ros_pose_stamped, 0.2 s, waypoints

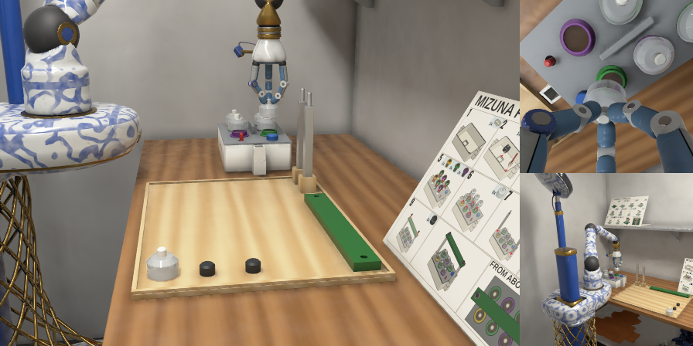R 552 138 177, 0 0 -100, 93 37 0, 9, tips 0 -14 146, 9 5 145, -11 6 146. Base. Camera 315 -1283 394, 14 95 -28, 99 -15 0
pose: {position: {x: 0.5517, y: 0.1378, z: 0.1767}, orientation: {x: 0.561, y: 0.828, z: 0.002, w: 0.002}}
gripper: {position: 0.0089}
thumb: {thumb_x: 0.0000, thumb_y: -0.0144, thumb_z: 0.1461}
index: {index_x: 0.0093, index_y: 0.0048, index_z: 0.1448}
middle: {middle_x: -0.0108, middle_y: 0.0063, middle_z: 0.1460}
base: {forward: 0.0000, left: 0.0000, turn_left: 0.000}

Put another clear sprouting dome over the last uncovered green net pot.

pose: {position: {x: 0.5552, y: 0.1464, z: 0.1689}, orientation: {x: 0.561, y: 0.828, z: 0.005, w: 0.003}}
gripper: {position: 0.0002}
thumb: {thumb_x: 0.0000, thumb_y: -0.0077, thumb_z: 0.1433}
index: {index_x: 0.0021, index_y: 0.0002, index_z: 0.1408}
middle: {middle_x: -0.0022, middle_y: 0.0000, middle_z: 0.1410}
base: {forward: 0.0001, left: 0.0002, turn_left: 0.000}
